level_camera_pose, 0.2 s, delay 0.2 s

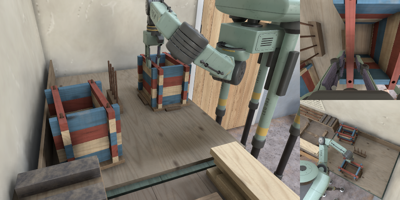R 18 317 964, -1 100 1, 93 1 36, 30. Base. Camera 1340, 1 47 88, 100 -1 0
R504579491499600501593501536030 B500500500

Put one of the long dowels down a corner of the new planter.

R498570487497600507593501536026
